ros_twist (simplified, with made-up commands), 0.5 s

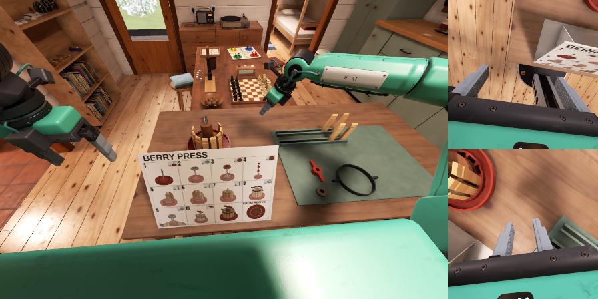R 636 -218 220, 24 24 -94, 71 -71 0, 32. L 350 298 336, 0 -1 -100, 1 -100 1, 110. Base. Camera 130 -5 616, 61 -5 -79, -8 -100 0

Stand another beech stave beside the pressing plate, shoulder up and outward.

right_twist: {linear: {x: -0.013, y: -0.273, z: -0.003}, angular: {x: 0.01, y: 0.01, z: 0.62}}
right_gripper: {position: 0.032}
left_twist: {linear: {x: 0.000, y: -0.001, z: 0.000}, angular: {x: 0.00, y: 0.00, z: 0.00}}
left_gripper: {position: 0.110}
cmd_vel: {linear: {x: 0.000, y: 0.000}, angular: {z: 0.000}}
